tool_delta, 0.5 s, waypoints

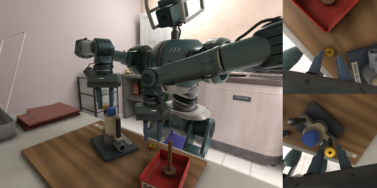R -133 173 550, 1 100 0, -100 1 8, 32. L 37 267 483, 0 100 1, -100 0 -5, 32. Base. Camera 1125, 0 23 97, 100 0 0

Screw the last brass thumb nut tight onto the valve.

R500499500500500498468 L500500500 B500500500
